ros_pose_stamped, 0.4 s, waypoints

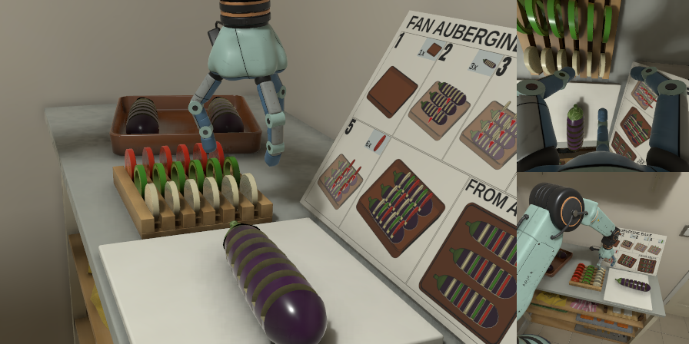R 530 -217 108, 9 5 -99, 91 -40 6, 90, tips 0 -53 147, 46 26 147, -46 26 147. Base. Camera 246 -970 346, 34 88 -33, 93 -36 2
pose: {position: {x: 0.5304, y: -0.2168, z: 0.1080}, orientation: {x: 0.836, y: 0.547, z: 0.051, w: 0.004}}
gripper: {position: 0.0901}
thumb: {thumb_x: 0.0000, thumb_y: -0.0531, thumb_z: 0.1466}
index: {index_x: 0.0460, index_y: 0.0262, index_z: 0.1466}
middle: {middle_x: -0.0461, middle_y: 0.0263, middle_z: 0.1465}
base: {forward: 0.0000, left: 0.0000, turn_left: 0.000}

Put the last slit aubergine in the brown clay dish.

pose: {position: {x: 0.5024, y: -0.3609, z: 0.1077}, orientation: {x: 0.742, y: 0.670, z: 0.016, w: -0.001}}
gripper: {position: 0.0905}
thumb: {thumb_x: 0.0000, thumb_y: -0.0533, thumb_z: 0.1466}
index: {index_x: 0.0455, index_y: 0.0261, index_z: 0.1466}
middle: {middle_x: -0.0465, middle_y: 0.0264, middle_z: 0.1465}
